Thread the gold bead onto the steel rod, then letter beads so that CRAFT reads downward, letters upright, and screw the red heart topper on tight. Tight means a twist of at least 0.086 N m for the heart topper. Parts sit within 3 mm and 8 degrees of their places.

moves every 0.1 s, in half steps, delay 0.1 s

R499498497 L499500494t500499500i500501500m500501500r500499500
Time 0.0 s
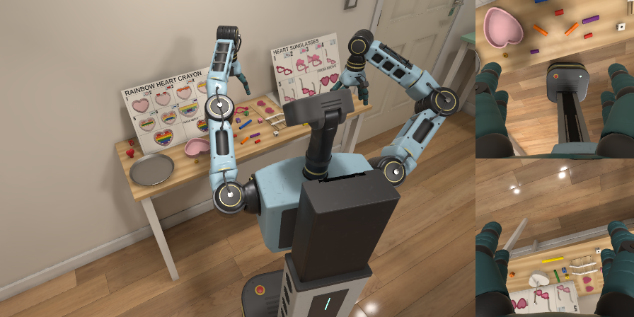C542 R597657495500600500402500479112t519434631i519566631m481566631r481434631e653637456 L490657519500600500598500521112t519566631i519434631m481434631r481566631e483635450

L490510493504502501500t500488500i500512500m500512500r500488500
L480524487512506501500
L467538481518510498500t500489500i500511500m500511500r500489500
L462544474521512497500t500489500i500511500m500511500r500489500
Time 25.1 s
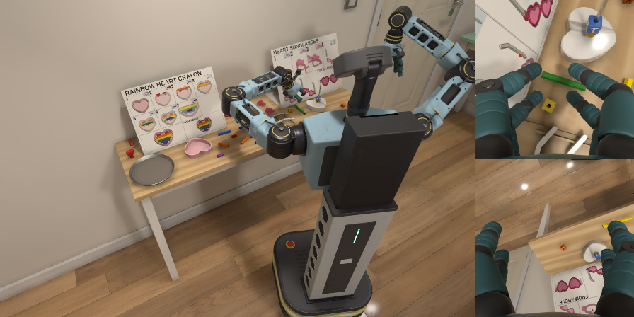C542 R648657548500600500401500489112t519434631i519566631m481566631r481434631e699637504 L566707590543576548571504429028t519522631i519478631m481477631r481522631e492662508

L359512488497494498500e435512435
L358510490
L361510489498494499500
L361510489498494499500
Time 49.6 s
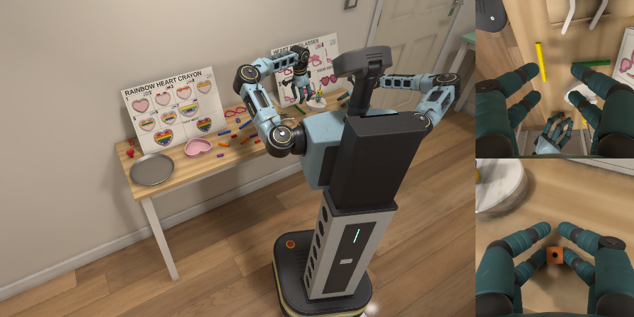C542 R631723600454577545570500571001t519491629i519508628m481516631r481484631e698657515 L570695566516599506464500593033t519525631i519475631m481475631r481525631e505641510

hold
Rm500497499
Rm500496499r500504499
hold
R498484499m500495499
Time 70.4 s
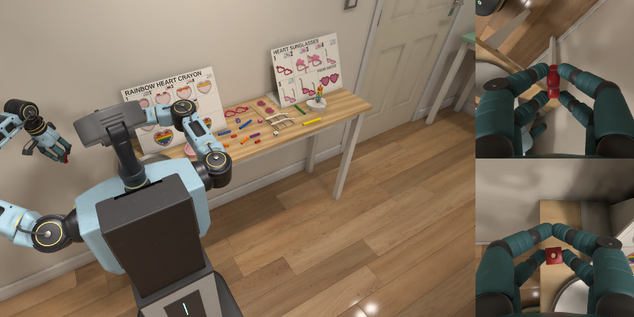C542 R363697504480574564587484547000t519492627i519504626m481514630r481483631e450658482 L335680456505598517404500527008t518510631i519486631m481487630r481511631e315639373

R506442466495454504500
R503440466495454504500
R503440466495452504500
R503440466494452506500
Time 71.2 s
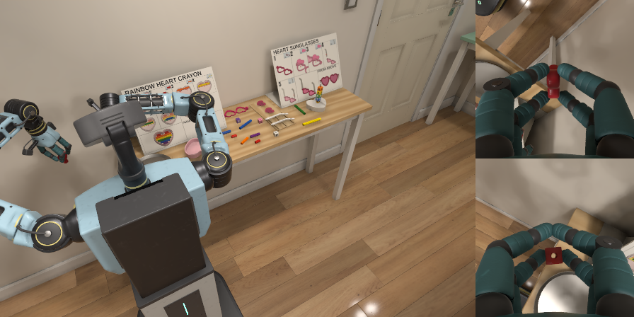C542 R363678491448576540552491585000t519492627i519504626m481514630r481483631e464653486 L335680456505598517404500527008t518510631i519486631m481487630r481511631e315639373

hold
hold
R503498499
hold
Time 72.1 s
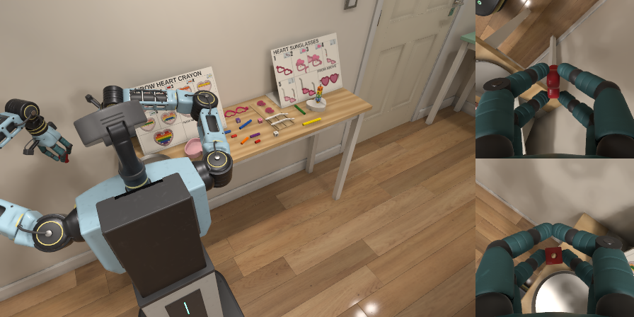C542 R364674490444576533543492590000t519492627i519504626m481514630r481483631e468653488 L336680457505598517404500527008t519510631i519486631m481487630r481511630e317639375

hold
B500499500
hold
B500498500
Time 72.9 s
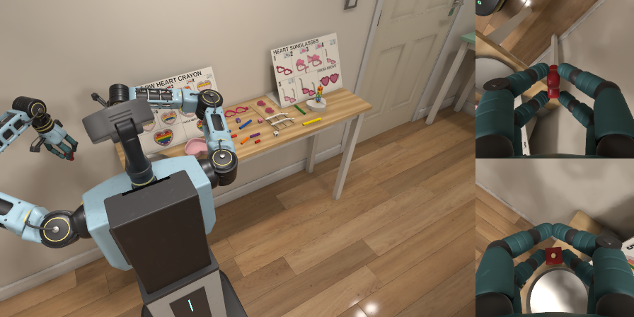C542 R368674492444576533543492590000t519492627i519504626m481514630r481483631e471653489 L340680460505598517404500527008t519510631i519486631m481487630r481511630e319639377

B500494498
B500494498
B501493498
B501493498
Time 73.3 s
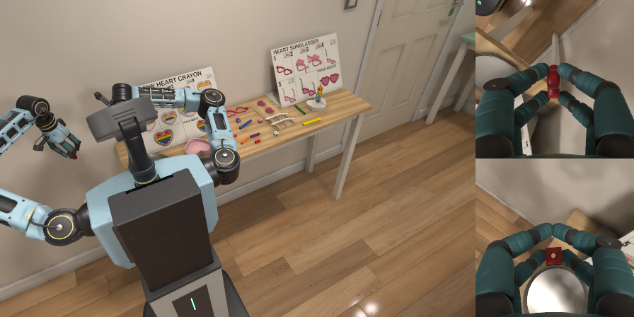C542 R370674494444576534544492590000t519492627i519504626m481514630r481483631e473653490 L342680461505598517404500528008t519510631i519486631m481487630r481511630e321639379

B501492498
B501492498
B501491498
B501491498
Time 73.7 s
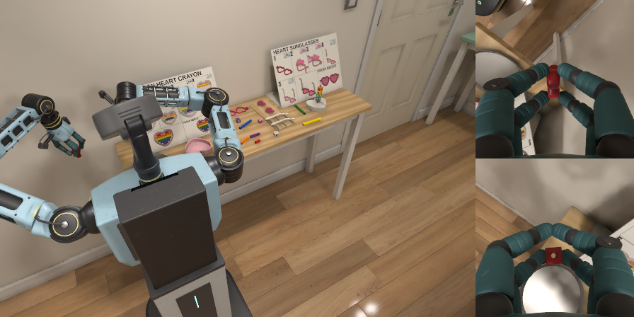C542 R374674496444576534544492589000t519492627i519504626m481514630r481483631e477653492 L345680464505598517404500528008t519510631i519486631m481487630r481511630e324639382

B501491498
B501490497
B501490497
B501489498
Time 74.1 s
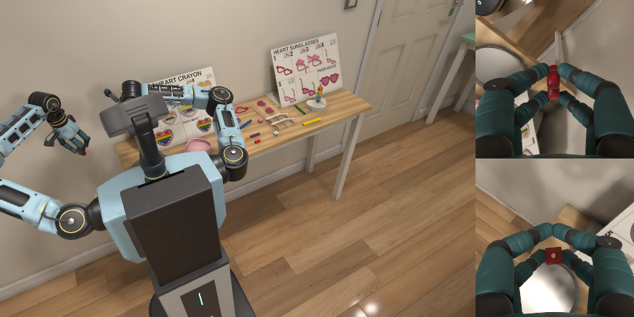C542 R378674499444576534545492589000t519492627i519504626m481514630r481483631e481653494 L349680467505598517404500529008t519510631i519486631m481487630r481511630e327639384

B501489498
B501489497
B502489497
B502489497
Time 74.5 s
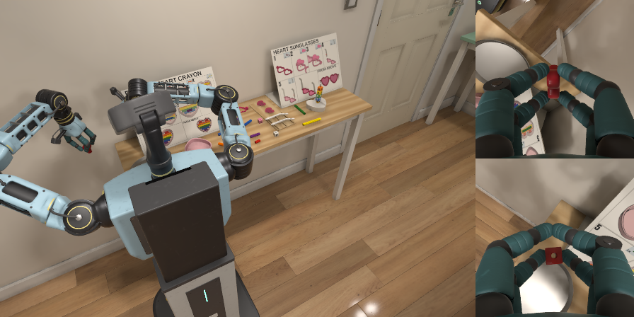C542 R382674502445576535545492589000t519492627i519504626m481514630r481483631e485653496 L353680470505598517405500530008t519510631i519486631m481487630r481511630e331639388

B501489497
B501489497
B501488497
B501488497
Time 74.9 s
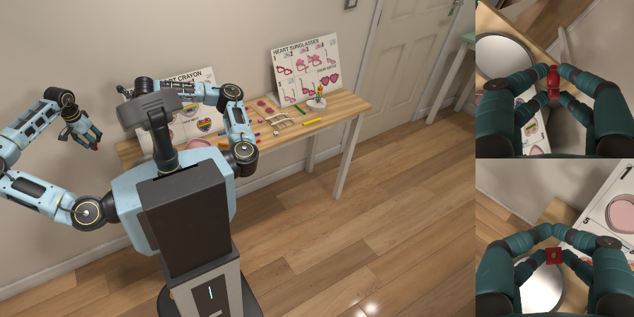C542 R387674505445576535546492588000t519492627i519504626m481514630r481483631e490653498 L358680473505598517405500531008t519510631i519486631m481487630r481511630e335639392

B501489497
B502489497
B502489497
Lr500484492 B501489498
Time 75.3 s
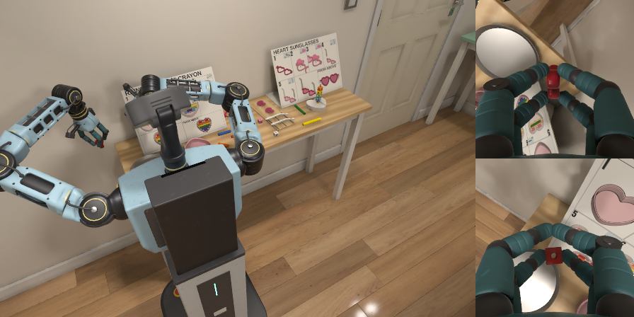C542 R392674508445576536547492588000t519492627i519504626m481514630r481483631e495653501 L363680477505598517405500531008t519510631i519486631m481487630r481511630e339639395

B501489498
B501489497
B501490497
B501490497
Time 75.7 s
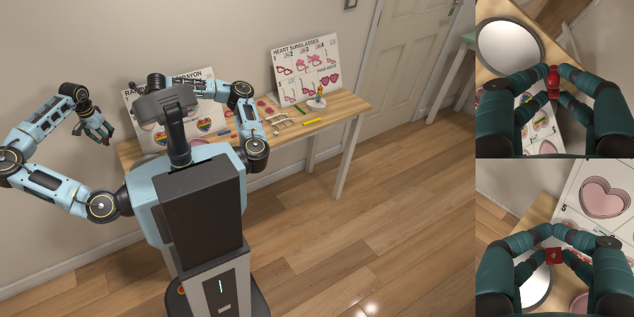C542 R397674511446576536547492588000t519492627i519504626m481514630r481483631e500653503 L367680480505598517405500532008t519510631i519486631m481487630r481511630e343639399

B501491498
B501491498
B501491498
B501491498
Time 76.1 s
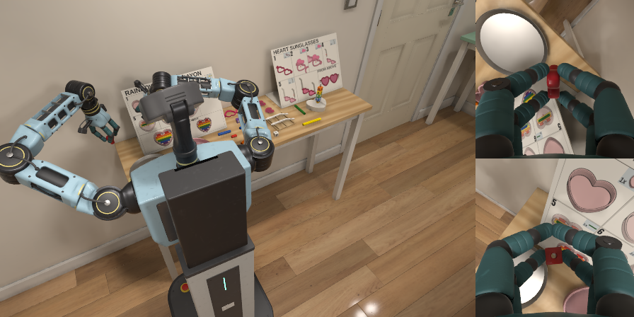C542 R401674514446576536548492587000t519492627i519504626m481514630r481483631e504653505 L371680483506598517406500533008t519510631i519486631m481487630r481511630e346639401

B501492498
B501493498
B501493498
B501494498
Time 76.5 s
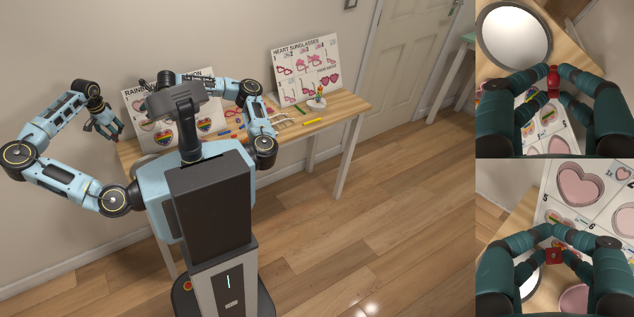C542 R405674516446576537549492587000t519492627i519504626m481514630r481483631e508653506 L375680485506598517406500533008t519510631i519486631m481487630r481511630e349639404

B500494498
B500495499
B500495499
B501496499
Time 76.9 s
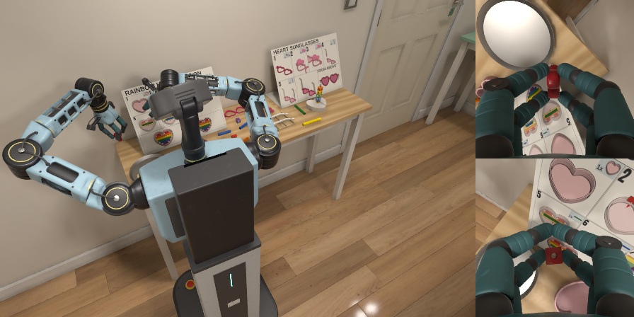C542 R408674517446576537549492587000t519492627i519504626m481514630r481483631e510653507 L377680487506598517406500534008t519510631i519486631m481487630r481511630e351639406

B501497499
B500498500
B500498500
hold
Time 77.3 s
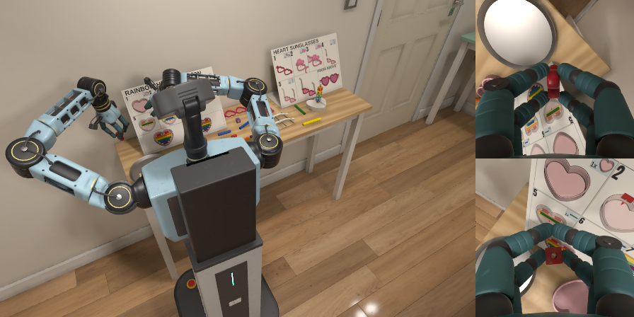C542 R409674519446576537549492587000t519492627i519504626m481514630r481483631e512653508 L379680488506598516406500534008t519510631i519486631m481487630r481511630e353639407

hold
B500497499
B501491497
B501487497
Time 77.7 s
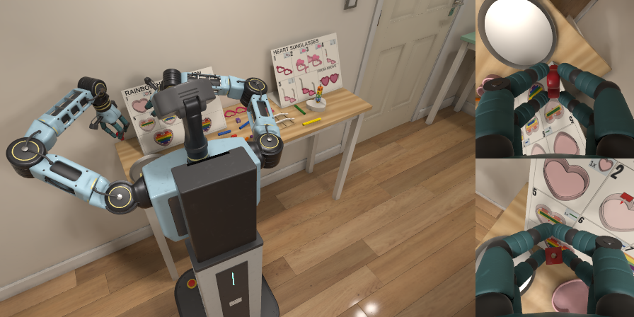C542 R410674519446576537549492587000t519492627i519504626m481514630r481483631e512653508 L379680488506598517406500534008t519510631i519486631m481487630r481511630e353639407

hold
B501497499
hold
B500499500
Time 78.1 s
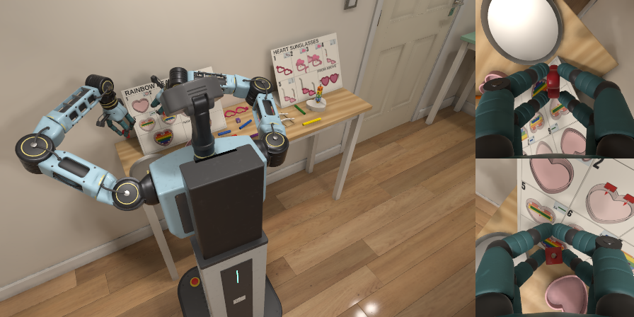C542 R415674521446576537550493586000t519492627i519504626m481514630r481483631e516653510 L384680491505599516406499535008t519510631i519486631m481487630r481511630e356639410

B500498500
B500497499
L507498500 B500496499
B500496499
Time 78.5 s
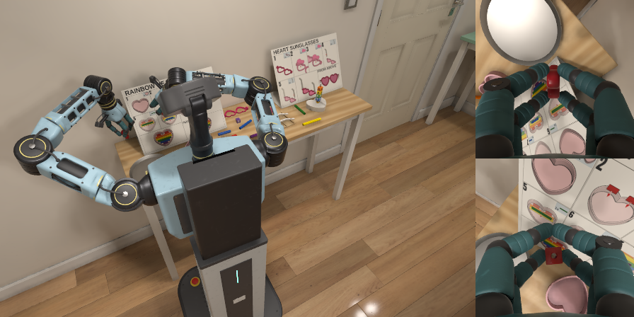C542 R414674521447576538550492586000t519492627i519504626m481514630r481483631e517653510 L384680491506598517406500535008t519510631i519486631m481487630r481511630e357639410

B501495499
B501495498
Lt500491497m500518491r500484493 B501494498
B501493498
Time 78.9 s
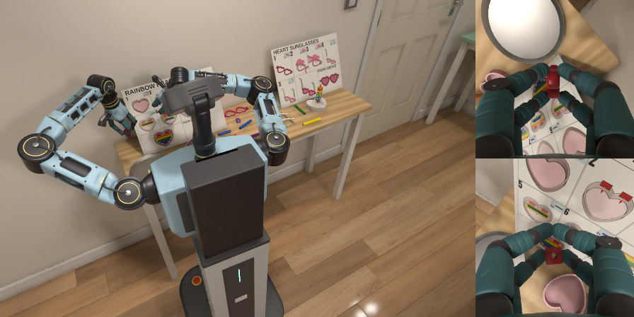C542 R416674522447576538550492586000t519492627i519504626m481514630r481483631e519653511 L386680492506598517406500535008t519510631i519486631m481487630r481511630e359639412

B501493499
B501493498
B501492498
B501491498
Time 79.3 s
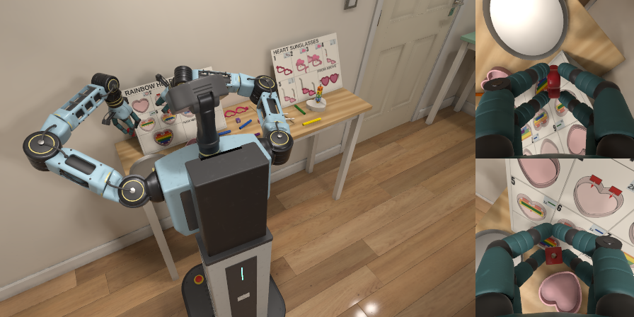C542 R419674524447576538551492586000t519492627i519504626m481514630r481483631e522653512 L389680494506598516407500536008t519511631i519487631m481487630r481512631e361639414

B501491498
B501491497
B501491497
B501490498
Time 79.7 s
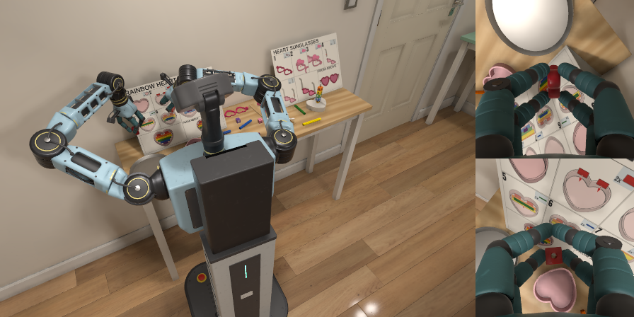C542 R424674527447576538551492585000t519492627i519504626m481514630r481483631e526653514 L393680497506598516407500536008t519511631i519487631m481487630r481512631e364639416

B501489498
B501489497
B501489497
B501489497
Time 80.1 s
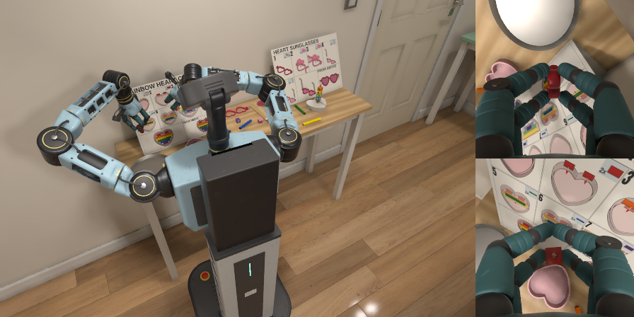C542 R428674529447576539552492585000t519492627i519504626m481514630r481483631e531653515 L397680500506598516407500537008t519511631i519487631m481487630r481512631e368639419

B501489497
B501489497
B501489498
B501489497
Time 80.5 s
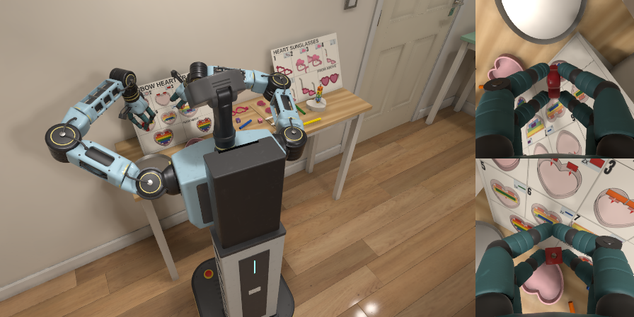C542 R433674532448576539553492585000t519492627i519504626m481514630r481483631e536653517 L402680502506598516407500538008t519511631i519487631m481487630r481512631e373639423

B502489497
B502488497
B501488497
B501489497
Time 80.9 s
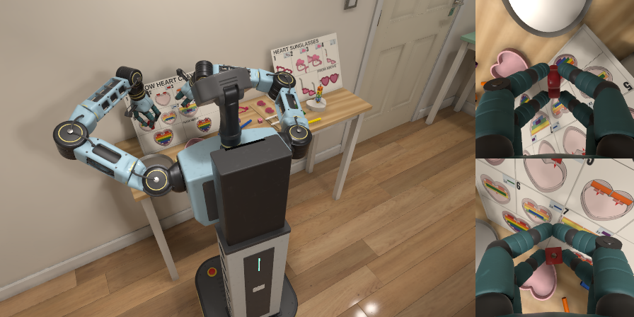C542 R438674535448576540553492584000t519492627i519504626m481514630r481483631e540653519 L407680505507598516408500539008t519511631i519487631m481487630r481512631e377639426

Lm500516492r500483492 B501489497
B501489498
B501489498
B501490497
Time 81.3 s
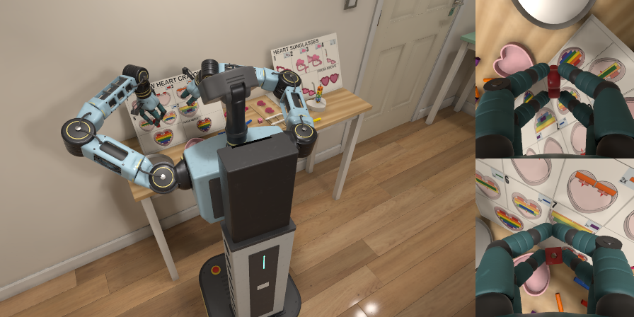C542 R444674537448576540554492584000t519492627i519504626m481514630r481483631e546653521 L412680508507598516408500539008t519511631i519487631m481487630r481512631e381639429

B501490497
B501490497
B501491498
B501491498
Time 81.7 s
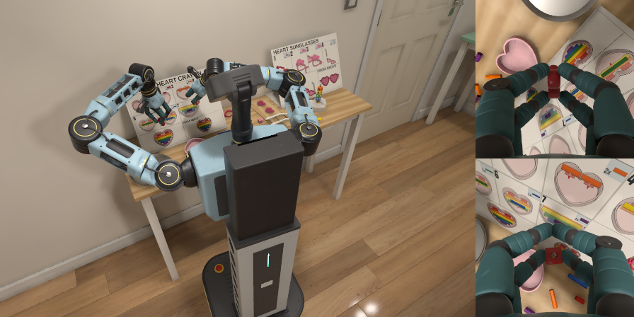C542 R448674539449576541555492583000t519492627i519504626m481514630r481483631e550653523 L416680511507598516408500540008t519511631i519487631m481487630r481512631e385639432

B501491498
Lt500490495 B501492498
B501493498
B501493498
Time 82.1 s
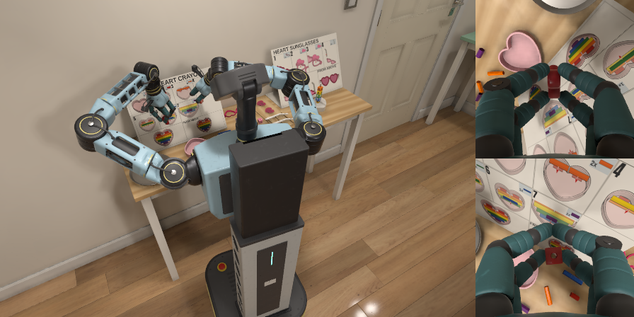C542 R453674542449576541555492583000t519492627i519504626m481514630r481483631e554653524 L420680513507598516409500541008t519511631i519487631m481487630r481512631e388639434

B501493498
B501494498
B501495499
B500495499
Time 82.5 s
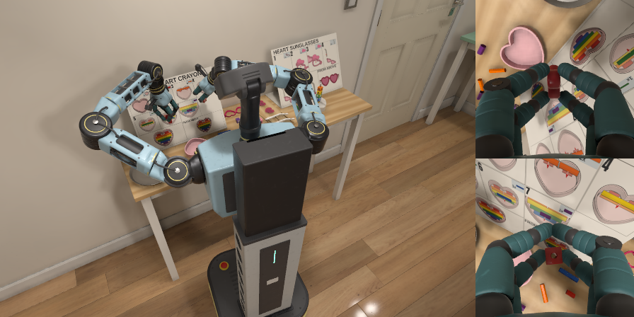C542 R456674543449576541556492583000t519492627i519504626m481514630r481483631e557653525 L423680515507598516409500541008t519511631i519487631m481487630r481512631e391639436

B500495499
B500496499
B501497499
hold
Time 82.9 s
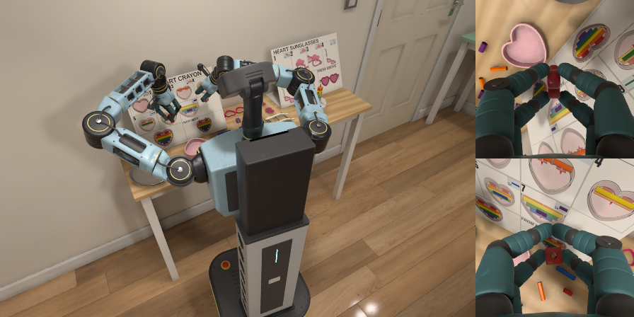C542 R458674544449576541556492583000t519492627i519504626m481514630r481483631e559653526 L425680516507598516409500541008t519511631i519487631m481487630r481512631e393639437

B500498500
hold
B500499500
B501495498
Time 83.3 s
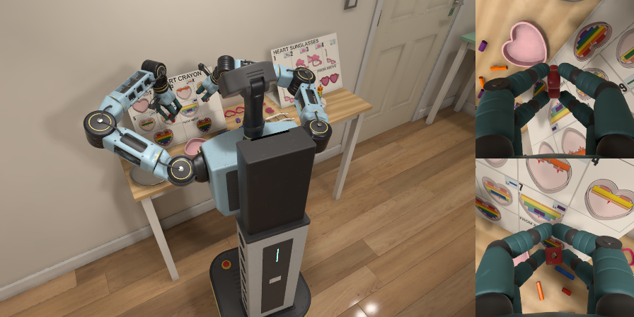C542 R458674544449576541556492583000t519492627i519504626m481514630r481483631e560653526 L426680516507598516409500541008t519511631i519487631m481487630r481512631e393639438

B501489497
B501488497
hold
hold
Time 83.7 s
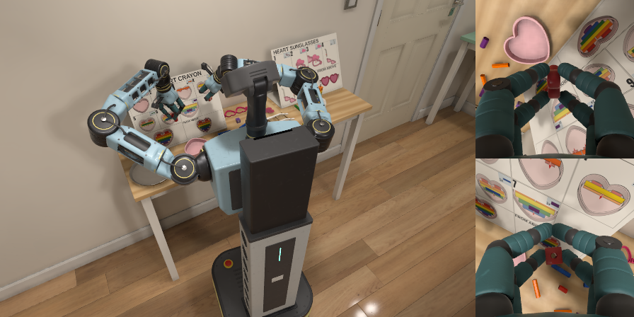C542 R462674546450576542556492582000t519492627i519504626m481514630r481483631e564653527 L430680519507598516409500542008t519511631i519487631m481487630r481512631e397639440

B500500500
B500499500
B501498500
B501496499
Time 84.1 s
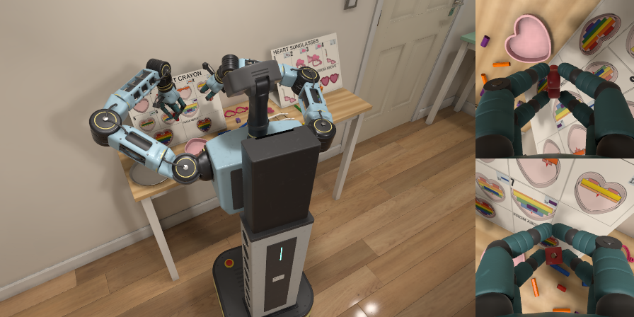C542 R462674546450576542557492582000t519492627i519504626m481514630r481483631e564653527 L430680518507598516409500542008t519511631i519487631m481487630r481512631e397639440

B501496499
B500495499
B500495499
B500494498
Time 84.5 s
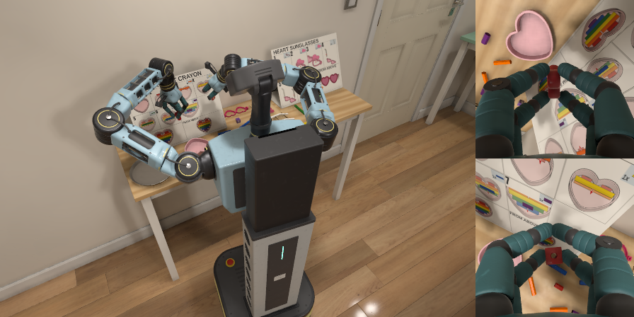C542 R465674548450576542557492582000t519492627i519504626m481514630r481483631e566653528 L432680520507598516409500542008t519511631i519487631m481487630r481512631e399639441

B501494498
B501494498
B501493498
B501492498
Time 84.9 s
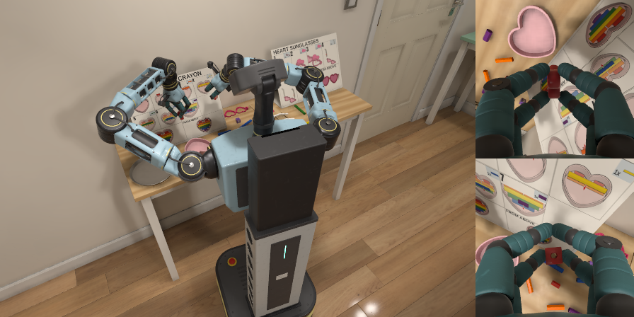C542 R468674549450576542557492582000t519492627i519504626m481514630r481483631e569653529 L435680521507598516410500543008t519511631i519487631m481487630r481512631e401639443

B501492498
B501491498
B501491498
B501490498
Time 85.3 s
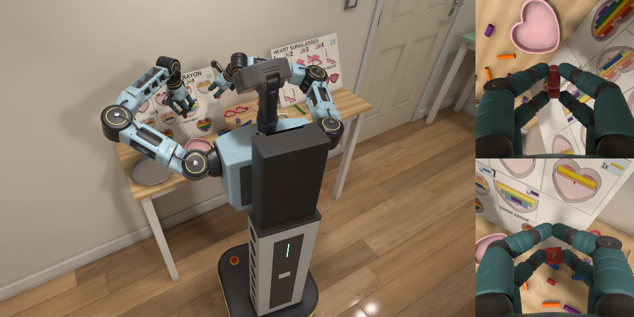C542 R471674551450576542558492581000t519492627i519504626m481514630r481483631e573653530 L438680523507598516410500543008t519511631i519487631m481487630r481512631e404639445

B501490497
B501490497
B501490497
B501489498
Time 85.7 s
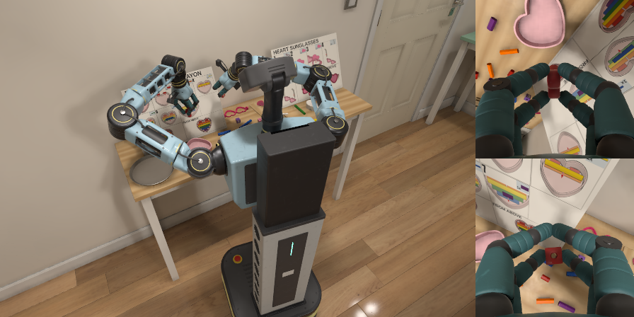C542 R476674553451576543558492581000t519492627i519504626m481514630r481483631e577653531 L443680526508598516410500544008t519511631i519487631m481487630r481512631e408639448

B501489498
B501489497
B502489497
B502489497
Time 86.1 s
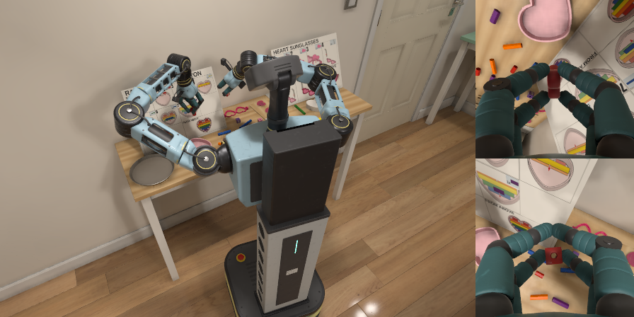C542 R481674555451576543559492580000t519492627i519504626m481514630r481483631e582653533 L448680528508598516411500545008t519511631i519487631m481487630r481512631e412639451

B501489497
B501488497
B501488497
B501489497
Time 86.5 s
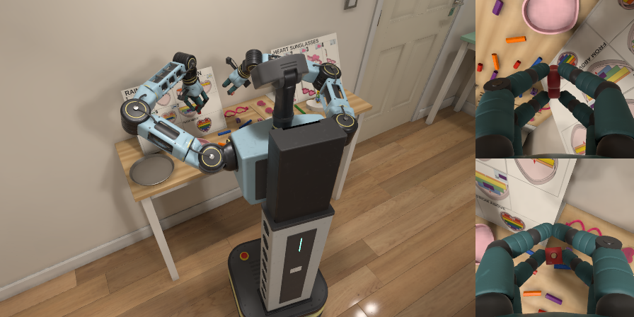C542 R487674557451576543560492580000t519492627i519504626m481514630r481483631e587653534 L453680531508598516411500545008t519511631i519487631m481487630r481512631e417639454

B501489497
B502489497
B501489497
B501489498
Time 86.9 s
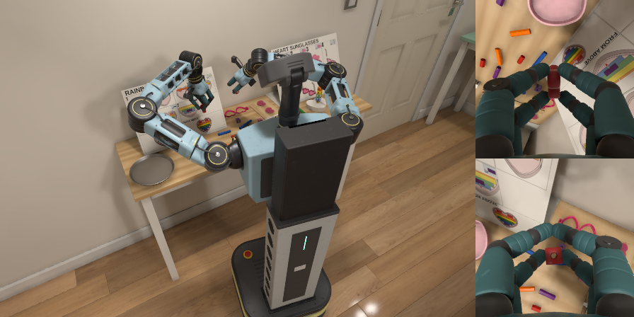C542 R492674560452576544560492579000t519492627i519504626m481514630r481483631e593653536 L458680533508598516411500546008t519511631i519487631m481487630r481512631e421639457

B501489498
B501490497
B501490497
Lt499490497i501517493m501516493r501482492 B501491498
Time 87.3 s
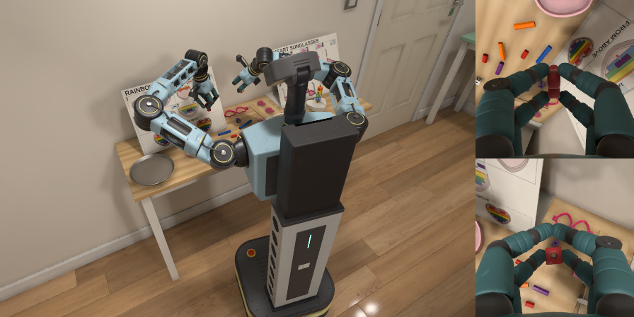C542 R497674562452576544561492579000t519492627i519504626m481514630r481483631e597653537 L463680536508598516412500547008t519511631i519487631m481487630r481512631e426639459

B501491498
B501491498
B501491498
B501492498
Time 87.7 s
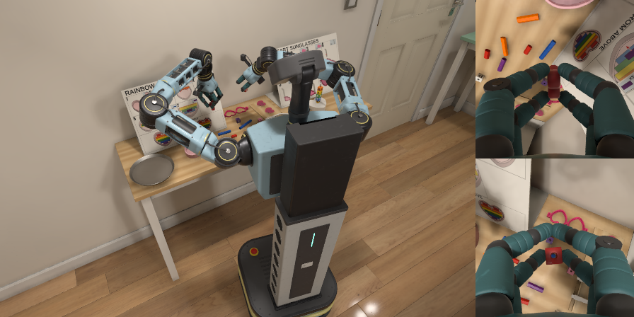C542 R502674563452576545561492579000t519492627i519504626m481514630r481483631e602653538 L467680538508598516412500547008t518511632i519487631m481487630r481512631e430639461

B501493498
B501493498
B501494498
B501494498
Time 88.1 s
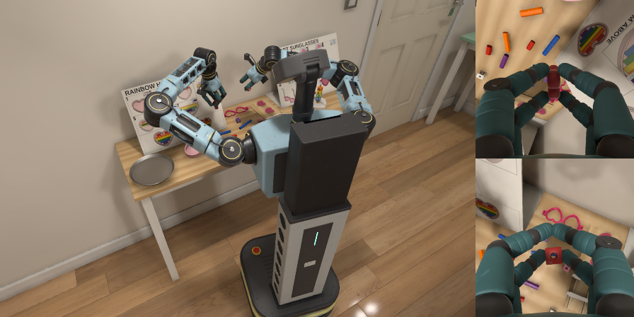C542 R505674565453576545562492578000t519492627i519504626m481514630r481483631e605653539 L471680539508598515412500548008t518511632i519487631m481487630r481512631e433639463

B501495499
B500495499
B500496499
B500497499
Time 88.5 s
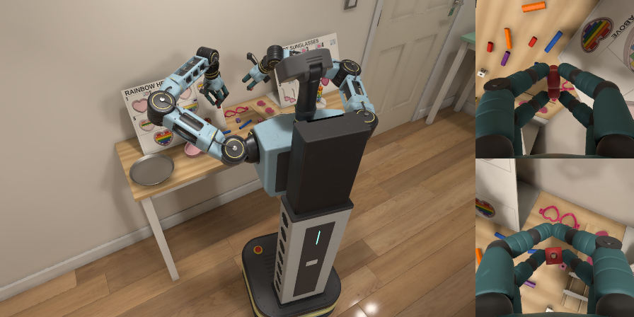C542 R508674566453576545562492578000t519492627i519504626m481514630r481483631e608653540 L473680541508598515412500548008t518511632i519487631m481487630r481512631e435639465

B500498500
B500498500
hold
hold
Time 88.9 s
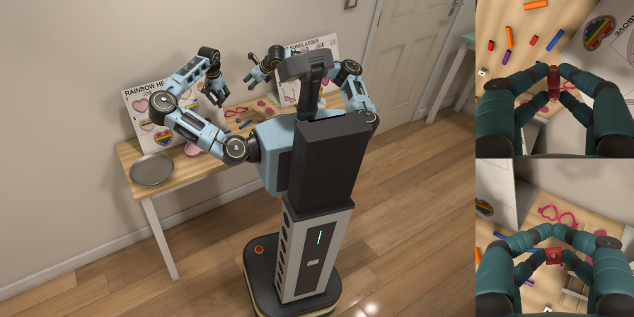C542 R509674566453576545562492578000t519492627i519504626m481514630r481483631e609653540 L474680541508598515412500548008t518511632i519487631m481487630r481512631e436639465

B501497499
B501491497
B501487497
B501491498
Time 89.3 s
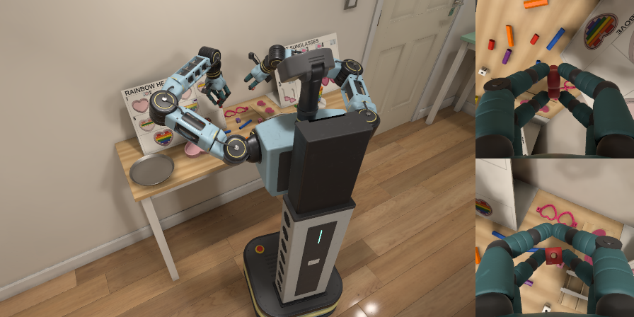C542 R510674567453576545562492578000t519492627i519504626m481514630r481483631e611653540 L476680542509598516413500549008t518511632i519487631m481487630r481512631e437639466

hold
B500499499
hold
B500498500
